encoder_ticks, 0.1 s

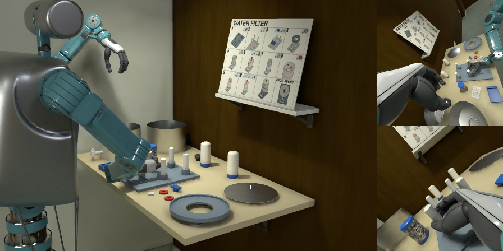R joints 57 -6 -110 64 -39 -69 -157, 524 156 62, 57 81 -14, 82 -58 -4, 17, tips 15 30 124, 25 61 125, 6 63 125. L joints 84 62 -27 85 96 -105 -26, 490 399 412, -1 0 -100, -64 77 0, 36, tips 15 -21 125, 24 -73 125, 6 -73 126. Torso joints 252. Base. Camera -269 -1382 618, 52 82 -23, 84 -54 1
2696,1980,799,2781,1601,1269,265,17,15,30,124,25,61,125,6,63,125,2998,2749,1744,3012,3141,848,1750,36,15,-21,125,24,-73,125,6,-73,126,252,0,0,2048

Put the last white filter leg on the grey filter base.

2680,1985,824,2781,1580,1279,252,18,15,29,124,25,62,125,6,64,125,2998,2749,1744,3012,3141,849,1750,36,15,-21,125,24,-72,125,6,-73,126,252,0,0,2048
